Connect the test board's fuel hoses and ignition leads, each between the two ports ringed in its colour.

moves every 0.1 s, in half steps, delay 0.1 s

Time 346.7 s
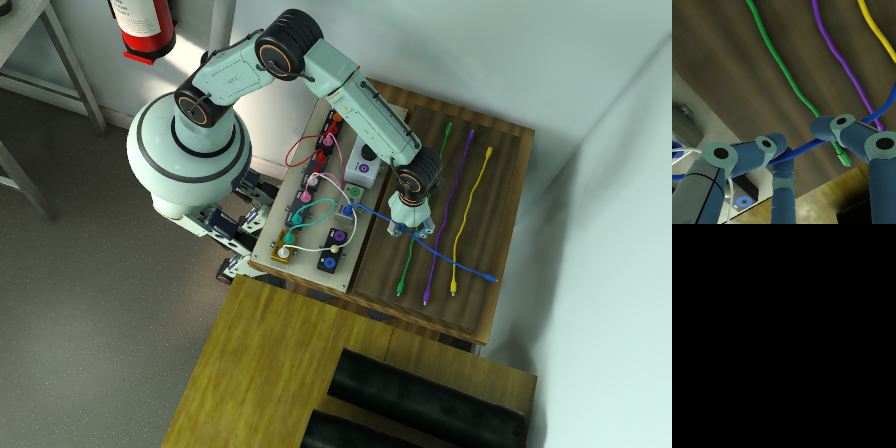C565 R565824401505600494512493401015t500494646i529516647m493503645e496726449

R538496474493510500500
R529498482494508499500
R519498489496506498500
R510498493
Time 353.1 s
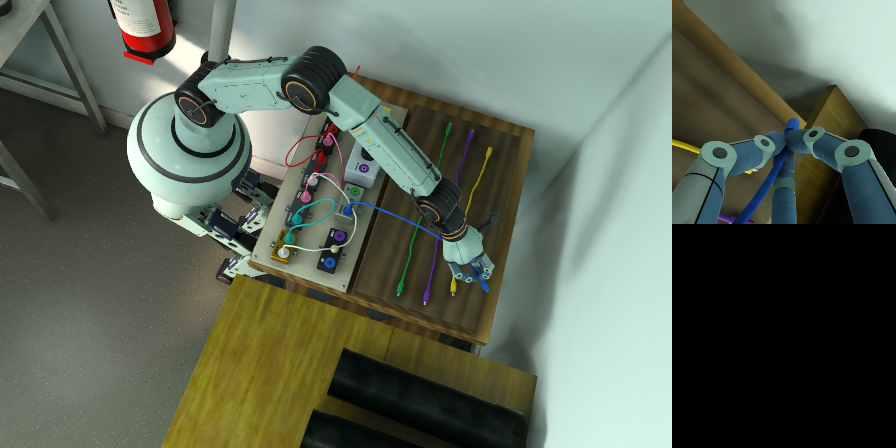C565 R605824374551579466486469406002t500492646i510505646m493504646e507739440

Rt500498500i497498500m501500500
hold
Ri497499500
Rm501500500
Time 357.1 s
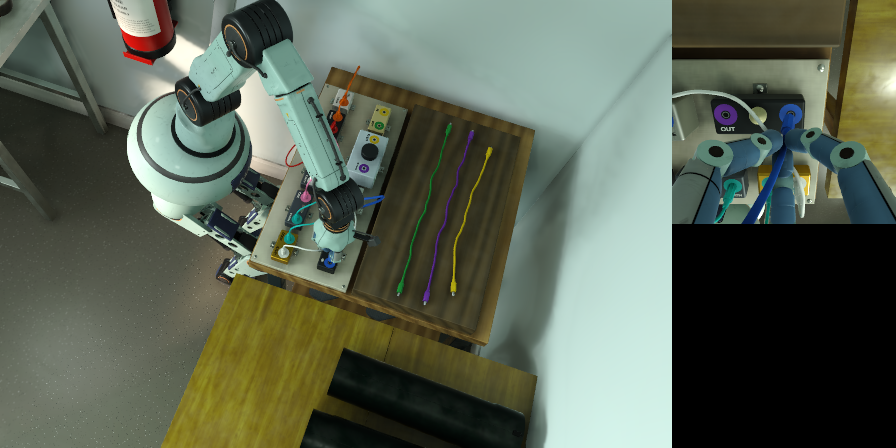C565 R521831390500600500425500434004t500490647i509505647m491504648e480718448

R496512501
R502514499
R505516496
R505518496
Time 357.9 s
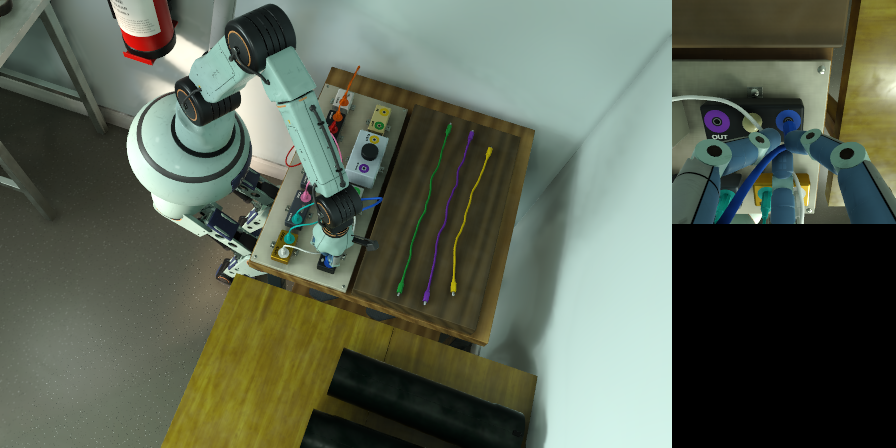C565 R521835390500600500425500434005t500488647i507505647m490504647e482719446

R500512490i499499500m507500498
Ri498499501m509502498
Ri498500502m511504498
R498514501i497502502m506503499
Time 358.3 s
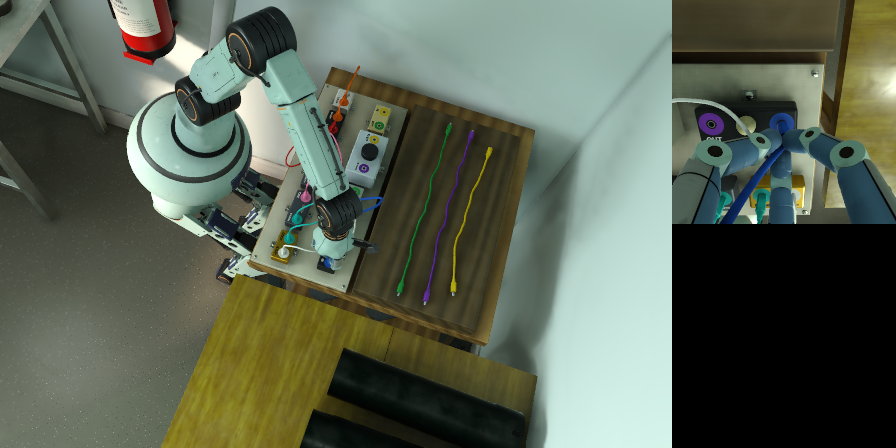C565 R521835388500600500425500433003t500489647i508503646m491502647e482720445

R498514501i496503502m503503500
Ri495504502m503502500
Ri495505502m503502500
Ri497506501m504502499
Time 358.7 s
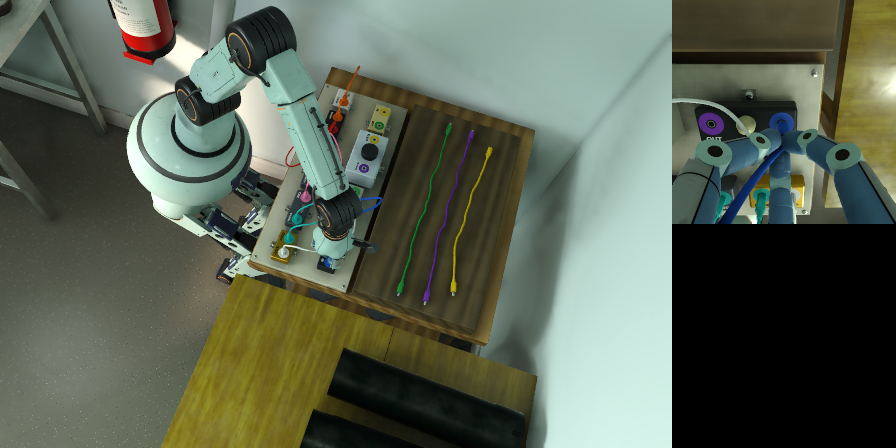C565 R521835388500600500425500433004t500489647i506503647m489502648e482719445

Ri499507501
Ri501508500
Ri503508500
R500514497i504507501
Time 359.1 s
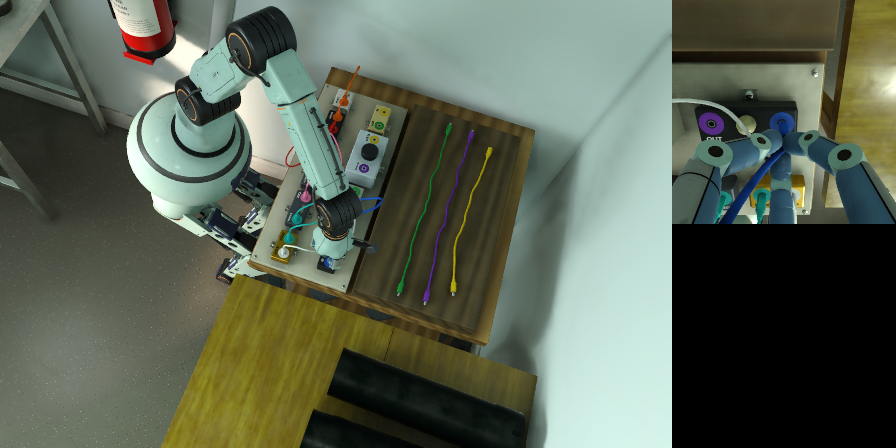C565 R521835388500600500425500433004t500490647i506505646m489504647e482720445

R502514496i502503501
R502516499i500498501m505500499
R500514500i497492500m507500499
R498512501i494488498m507500499
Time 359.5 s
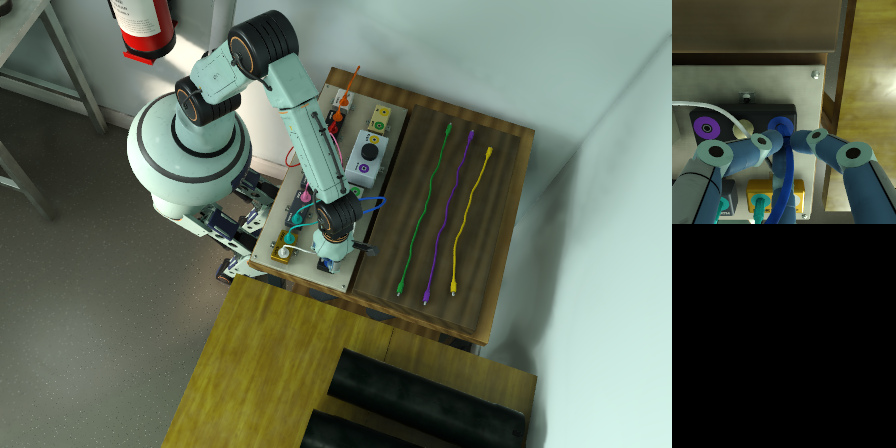C565 R521837388500600500425500434005t500490646i510508647m493503646e483720444

R500516503i491486496m506501500
R500520503t500501500i488486494m504504501
R500526503t500503500i483487491m502507502
R498530504t500505499i479490487m500511503
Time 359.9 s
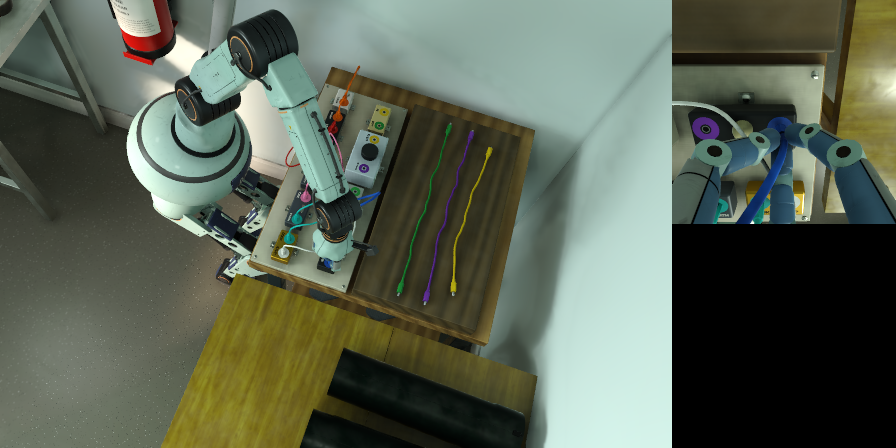C565 R521837387500600499425500434004t500488647i512502649m496500645e483720444

R496532505
Rt500503498i493503495m496505501
Rt500504498i491504495m495506502
Rt500504497i487504493m493507503
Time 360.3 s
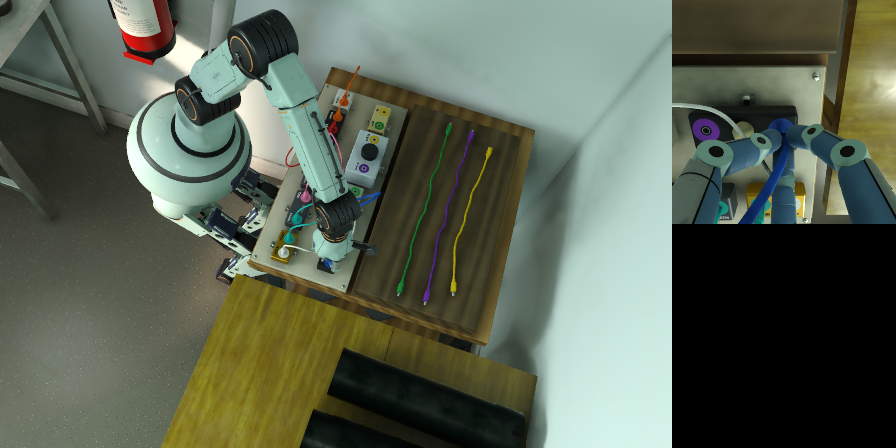C565 R521838388501600499425500434004t500490646i512505648m495503645e483720444

R498522501t500504499i482501492m492507505
R500508500t500501501i480496492m493504506
R500492500t500500502i488493498m500499503
R502488499t500498501i507494504m511493496
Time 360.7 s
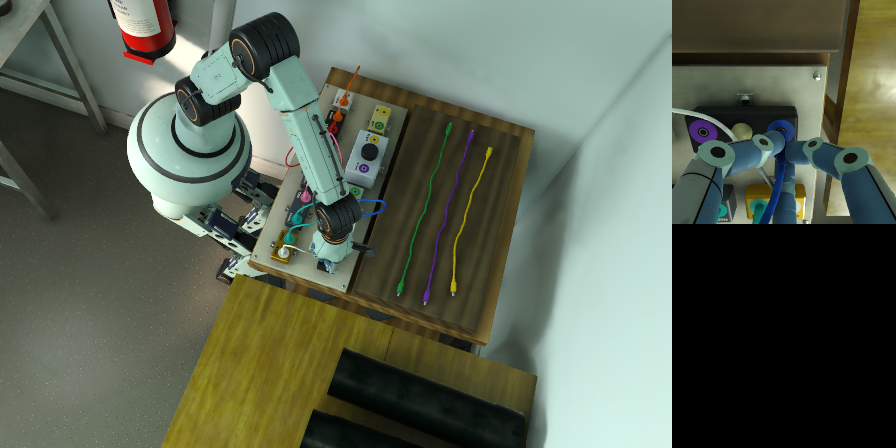C565 R521839388500600500425500433009t500491646i499508642m483511651e483721444

Rt500498500i518493507
Rt500499499i525493507
Rt500502498i507499502
Rt500504497i495504498
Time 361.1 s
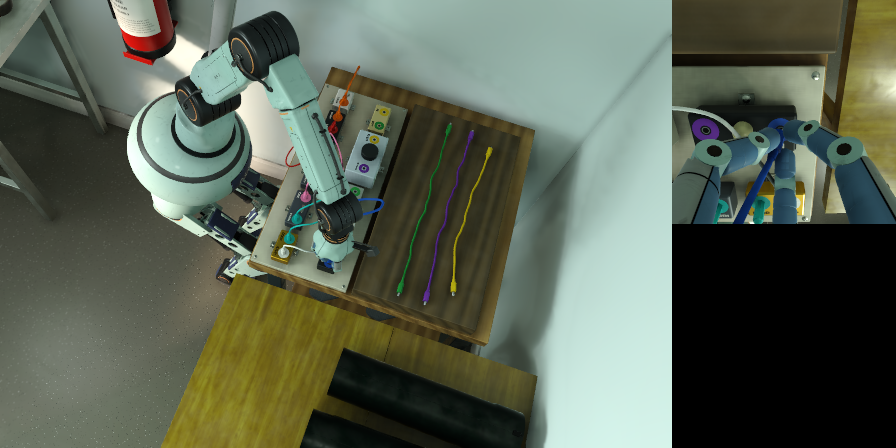C565 R521838387500600500425500434013t500487647i518499650m489508649e483721444

R498498501t500507496i490505497
R498492501t500509496i493502498
R500484500
R500480500
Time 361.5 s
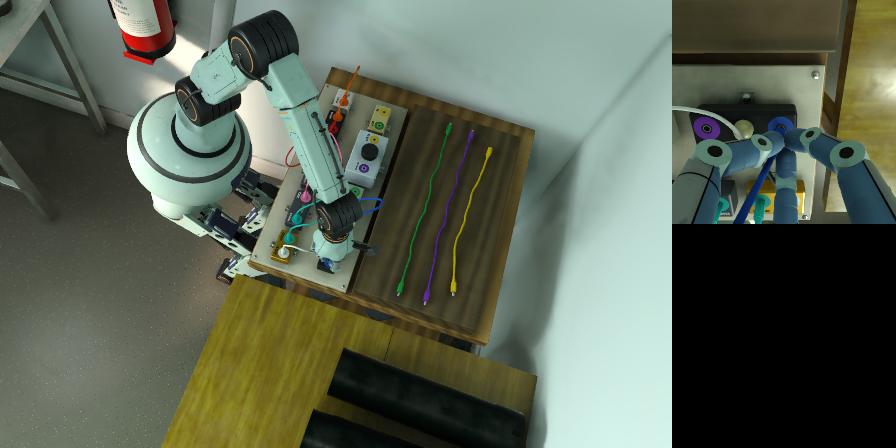C565 R521837388500600500425500434004t500492645i508504647m491508649e483720444

R500480500t500497502
R500482500m502498498
R500486500
hold
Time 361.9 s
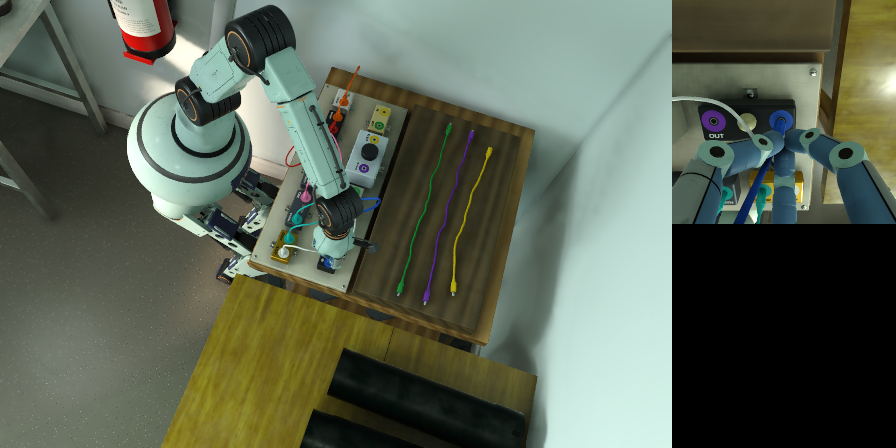C565 R521833388500600500425500434002t500491646i508504647m493504647e482719446

hold
Rm502499500
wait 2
Rt500496500i503503499m497502499
Rt500491500i508506499m490506499
Rm490506500
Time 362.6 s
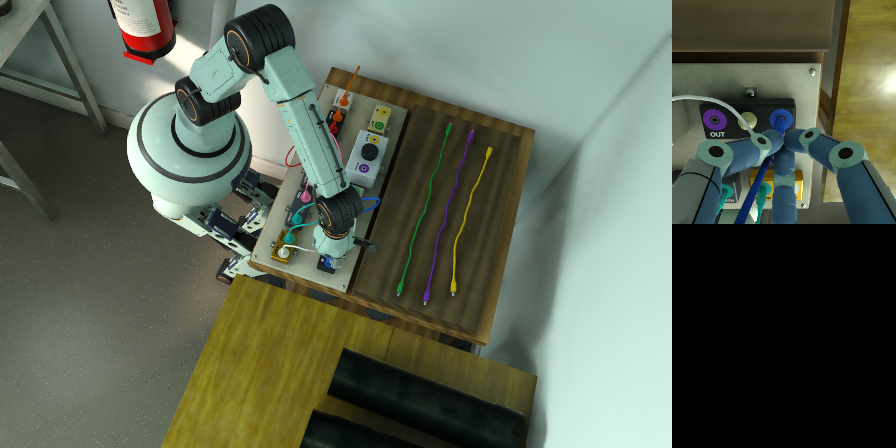C565 R521832388500600500425500434003t500489646i509504647m493504647e481719446

hold
hold
hold
hold
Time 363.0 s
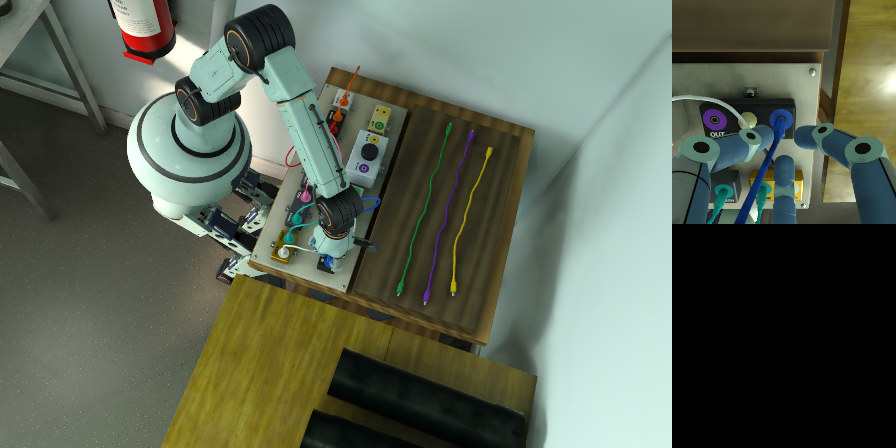C565 R521832388500600500425500434022t500481646i516510646m484510647e481719446

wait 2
R497504510500484500500
R495508516500468500500
R497512512500464500500
R500514503500470500500
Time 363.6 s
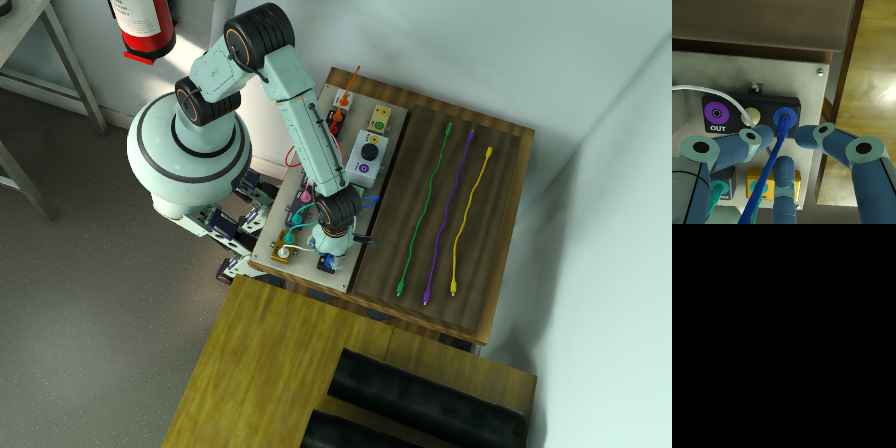C565 R521833389500600500434500425022t500481646i516510646m484510647e481718447

R500514500500482500500
R500510500
hold
hold
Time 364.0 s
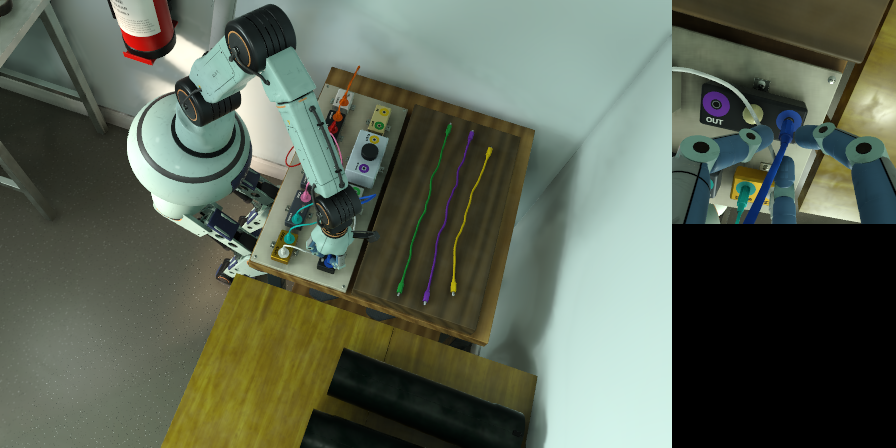C565 R520836390500600500445500417022t500481646i516510646m484510647e482719446

hold
Rt500509500i491494500m509494500
hold
hold
hold
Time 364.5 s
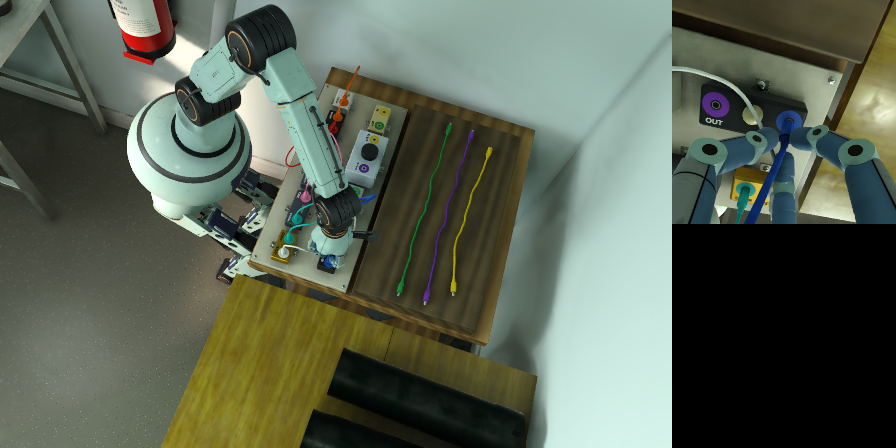C565 R521836390500600500445500417009t500488647i511506647m489506647e482719446

Ri496498500m504498499
Rt500501500i495498499m506498498
Ri493497498m507497497
R500502500t500503499i492497497m509497496
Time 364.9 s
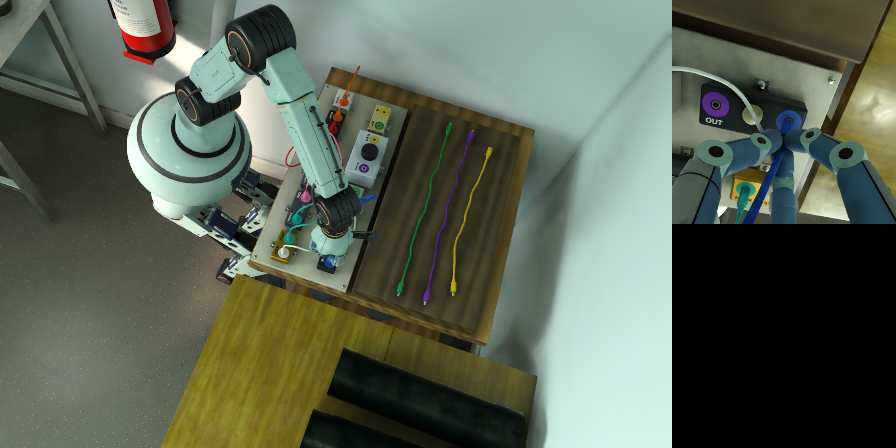C565 R520836390500600500445500417004t500489647i508504648m491504648e482719446

Rt500504499i491497496m510497495
Rt500504498i491498495m512497494
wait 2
R502502496
R502502493
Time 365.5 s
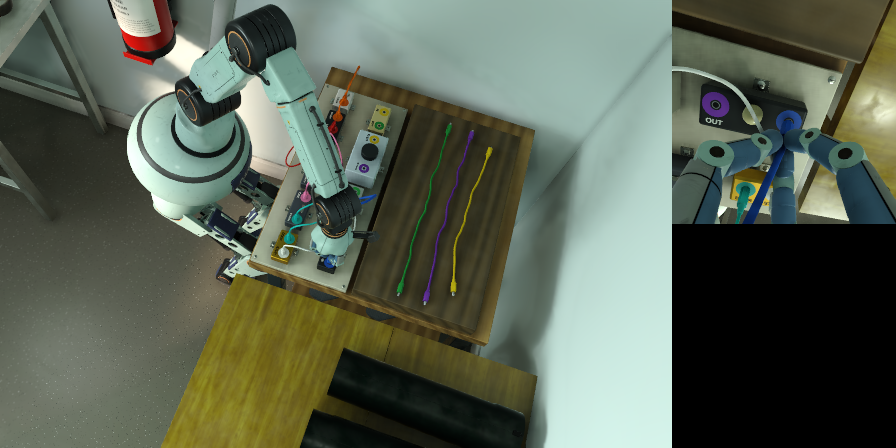C565 R520836390500600500445500417003t500490647i508504647m492504647e482719446

R501502492
R502502493
R502502493
hold
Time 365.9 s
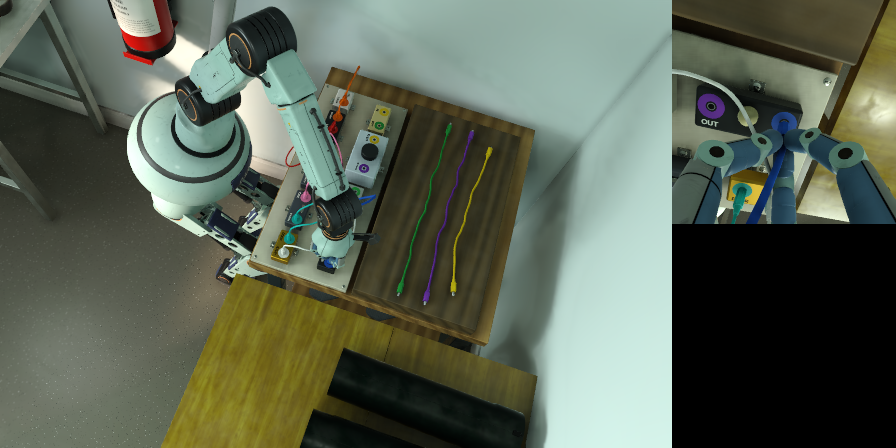C565 R521836388500600500445500417003t500490647i508504647m492504647e482720445

hold
hold
R500506500
R500510500
R498514501
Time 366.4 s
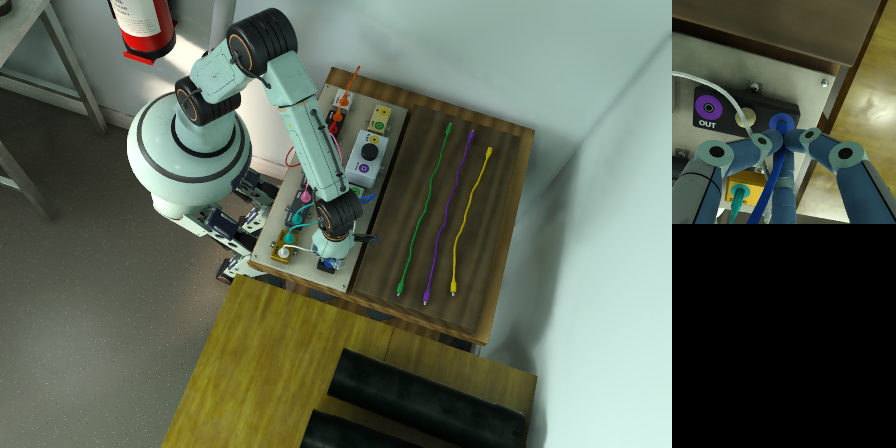C565 R521836388500600500445500417003t500490647i508504647m492504647e483720445

R498516501t500501500i498500499m501500499
R498518501i497500499m502499499
R498522501i496500499m503499499
R498524501i494500499m504499500
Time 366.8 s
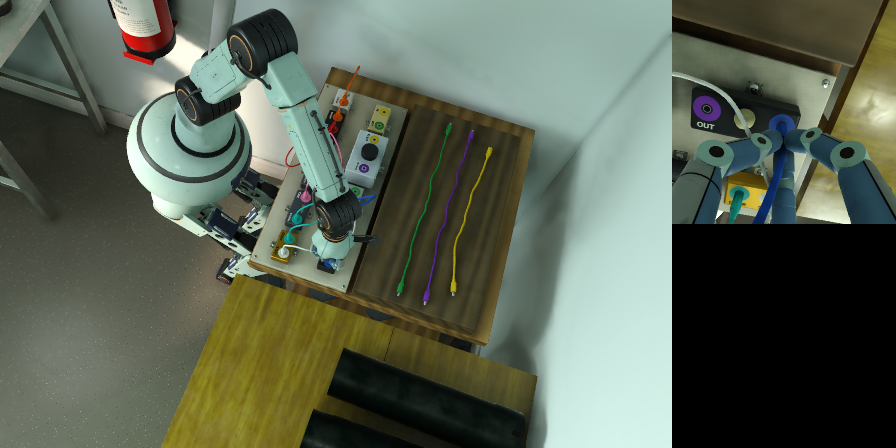C565 R521837388500600500445500417004t500490647i509504647m492505646e483720444

R498526504t500502499i493499498m505498500
R498528504i491498497m505497501
R500524503
R500526503t500501499i497498498m500499500
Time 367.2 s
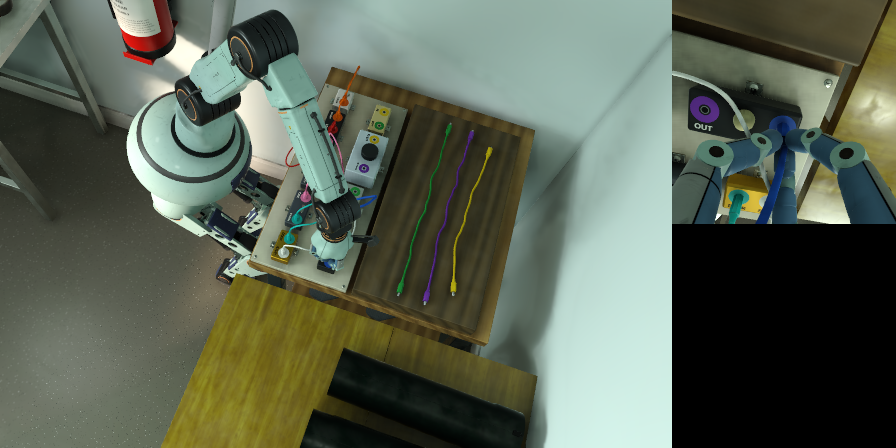C565 R521838388500600500445500417003t500489647i509505648m493505646e483720444

Rt500502499i495499497m499499500
Rt500504499i492499496m498499500
R500522500t500505499i490499496m498499502
R502508499t500506499i488498496m498499503
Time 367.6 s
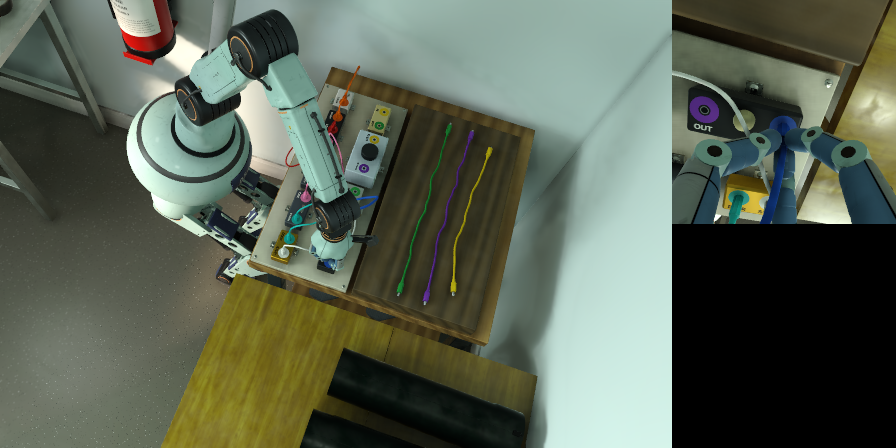C565 R521839388500600499445499417004t500489647i509504647m493504645e483720444

R502496496i487498496m498498504
R502496496
Rt500501498i499498499m503499498
Rt500502496i502496498m506499495
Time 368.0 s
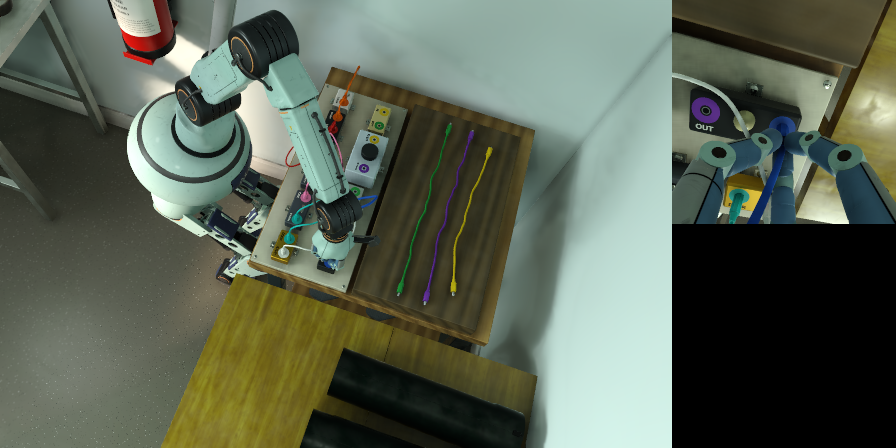C565 R521838388500600500445500417004t500489648i506506647m490504649e483720444

Rt500503495i503495497m505501495
R500498500t500505495i502495497m507500495
Rt500507496i500495497m508499494
Rt500490499i508503498m494505498
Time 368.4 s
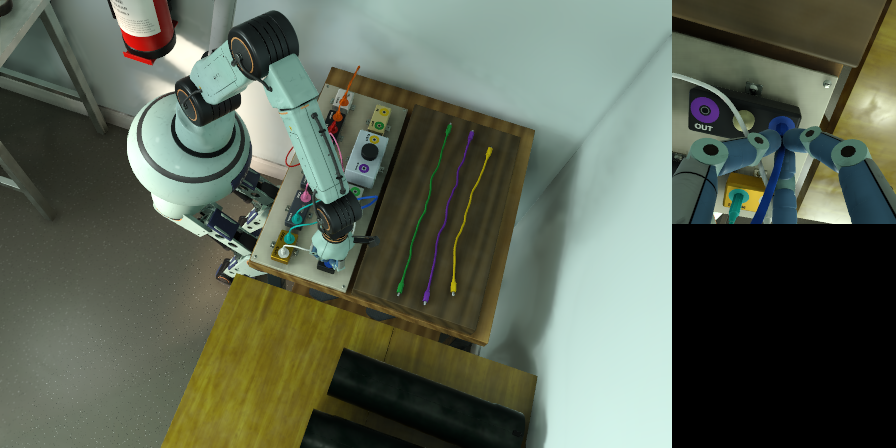C565 R521838388500600500445500417004t500489645i509502645m492506646e483720444

Rt500479502i510507499m490505499
Rt500476503i511509501m487504500
Rt500472502i503505502m493501502
Rt500472500i498502503m499499503
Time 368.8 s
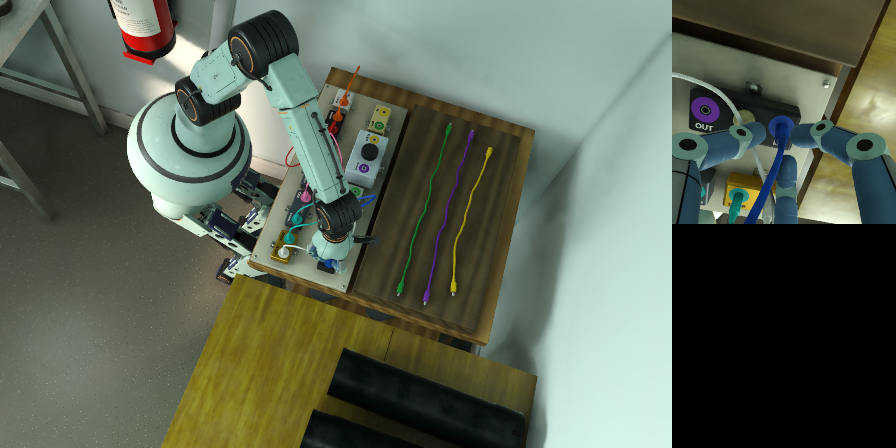C565 R521837388500600500445500417029t500471646i518507644m485510644e483720444

Rt500481499i496500502m502498502
hold
Rt500498500m502499500
Ri499500500
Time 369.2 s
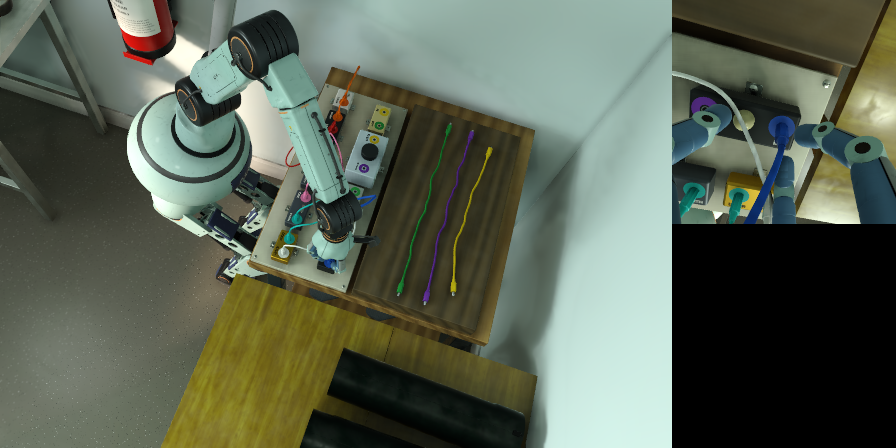C565 R521837388500600500445500417045t500444646i516509647m484509646e483720444

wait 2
R503476483500498500500
R510450466500494500500
R521426455500488500500
R536414451500482500500
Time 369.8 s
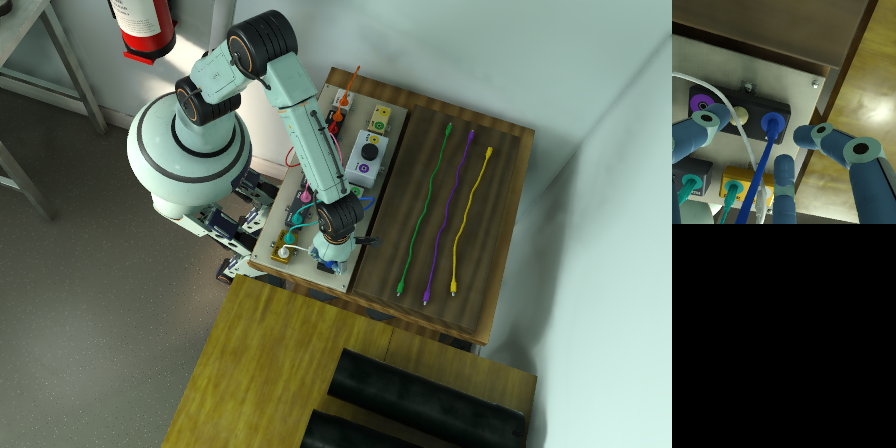C565 R522832384500600500446500416045t500444647i515509647m485509646e482720444

R552414442500476500500
R563430444500474500500
R578450478500476500500
R589468524500482500500
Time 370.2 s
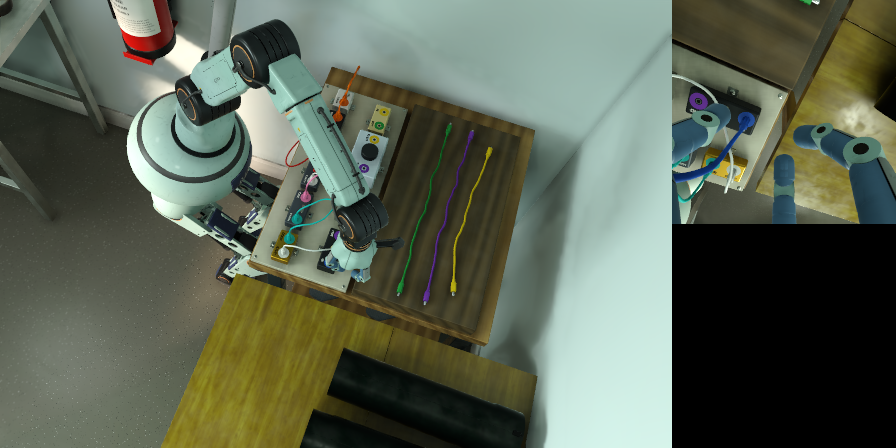C565 R532815373500600500461500408045t500444647i515509647m485509646e485723440

R587482565
R578494586
R571498594
R569500594502498499500
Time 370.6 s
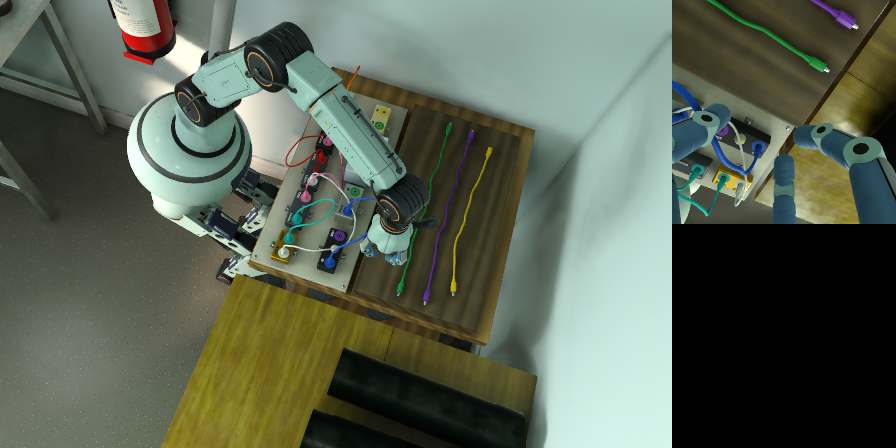C565 R551810384499600500468500405045t500444647i515509647m485509646e491725443

R569500598
R568500596502500499500
R570500595
R569502594
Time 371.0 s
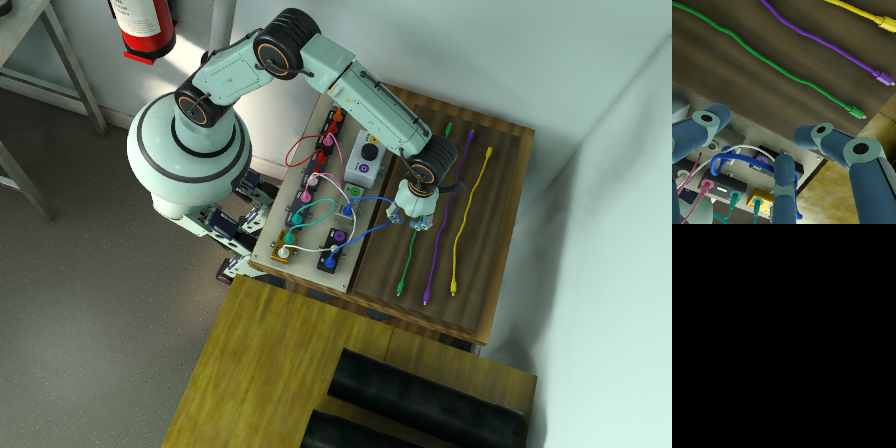C565 R565810405499600500469500405045t500444647i515509647m485509646e495725450

R570502595
R568500596
R567498595
R569500594502500499500
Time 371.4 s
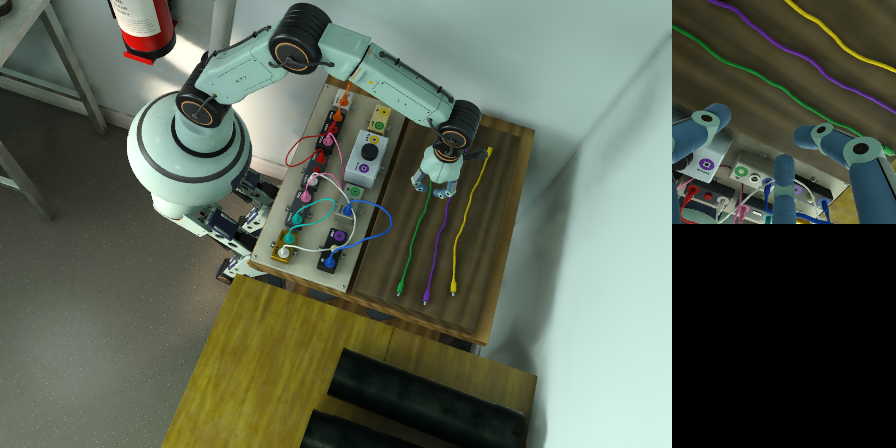C565 R580810426499600500469500405045t500444647i515509647m485509646e501728456

R570508595
R567516592
R565530589502500499500
R563546586
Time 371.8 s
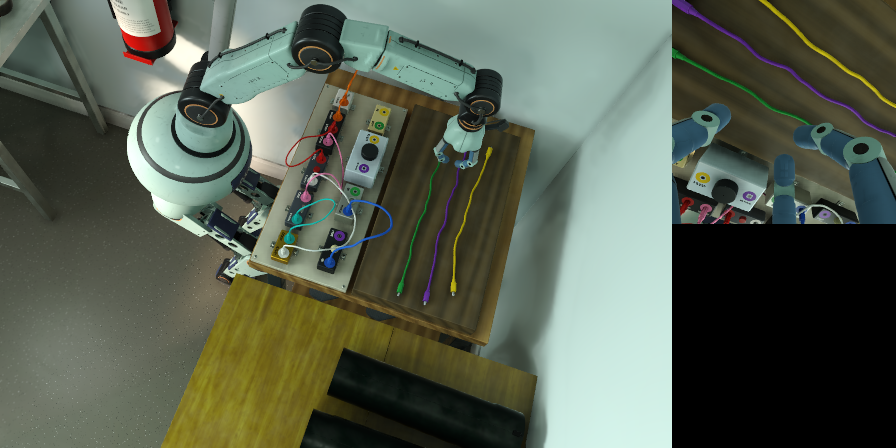C565 R595812446499600500469500405045t500444647i515509647m485509646e511734462

R558562579
R552570571
R546568563
R537556550
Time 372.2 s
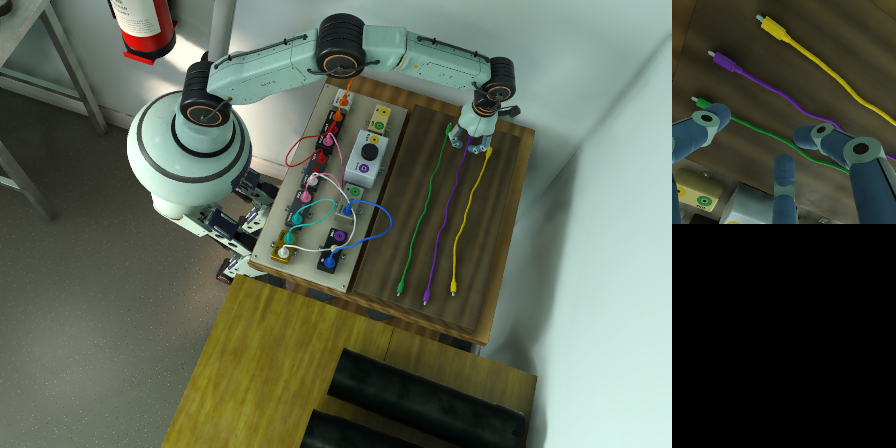C565 R608824464499600500469500405045t500444647i515509647m485509646e523747468

R526542535502500499500
R518530524
R509514513
R505506506
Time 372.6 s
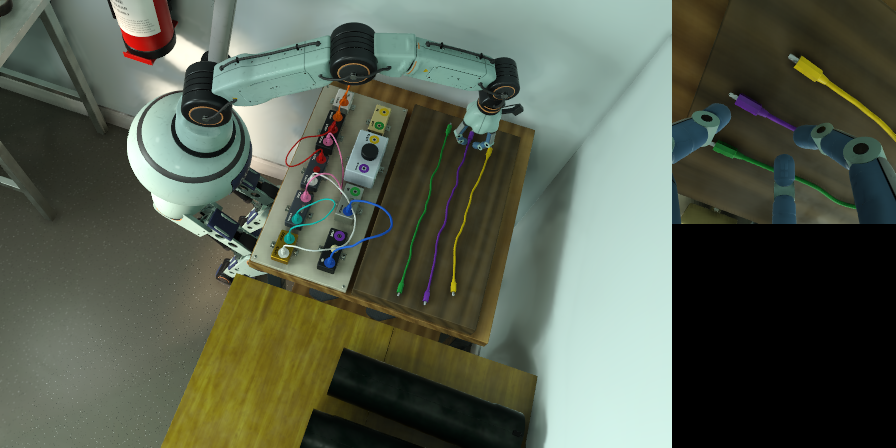C565 R614834473500600501468501405045t500444647i515509647m485509646e529756472

hold
hold
hold
R500514500500504500500
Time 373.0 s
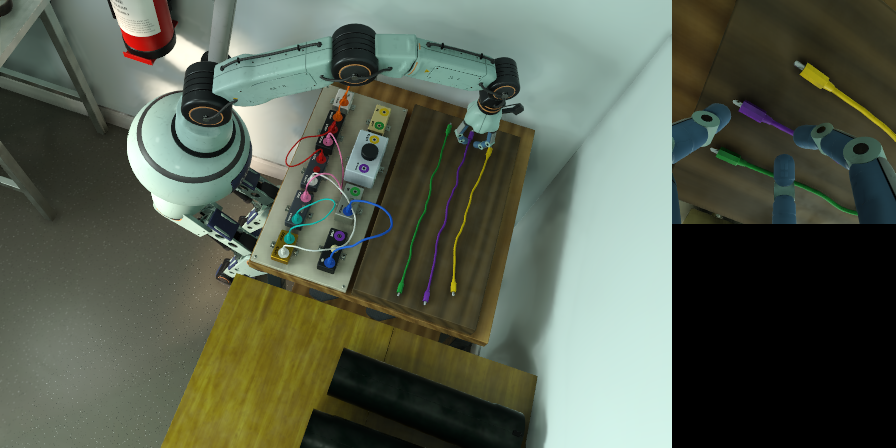C565 R615835474500600501469501405045t500444647i515509647m485509646e529757473

R498528501500508500500
R498528501500506500500
R500522500
R501516502
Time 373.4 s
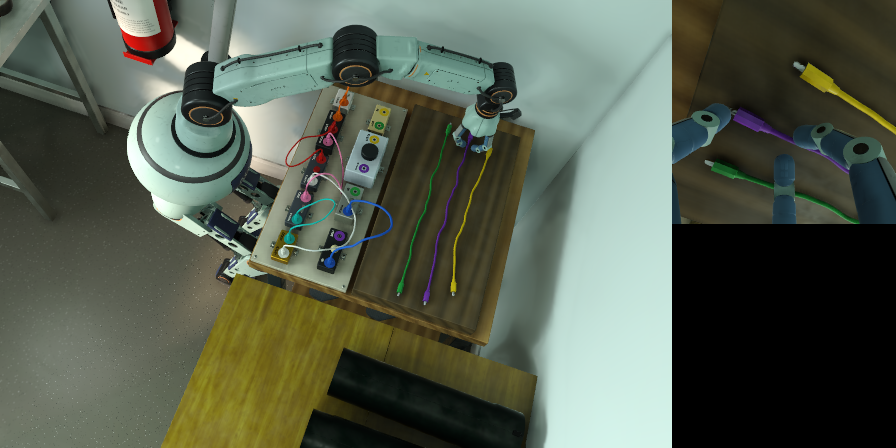C565 R615840474500600501465501406045t500444647i515509647m485509646e530758473

R502512503
R502508503
R501508502
hold
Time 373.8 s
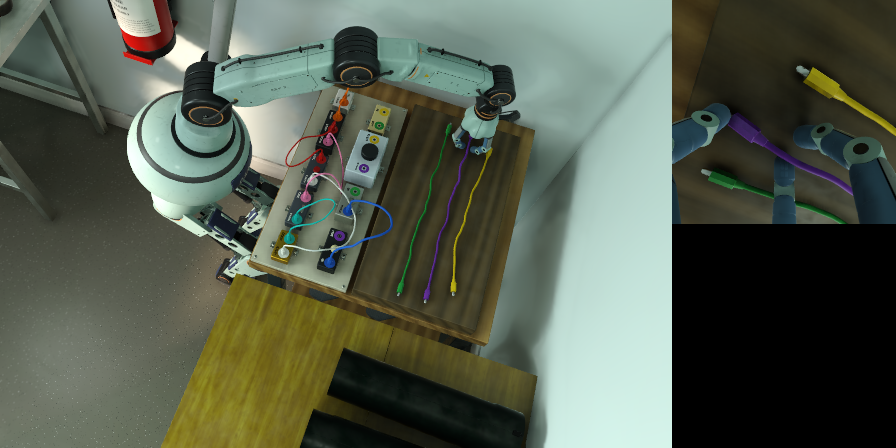C565 R615842474500600501465501406045t500444646i515509647m485509646e530759473

Rt500499501
Ri499500500
hold
Rt500501500i497498500m503498500
Rt500503499
Rt500504499m503498500
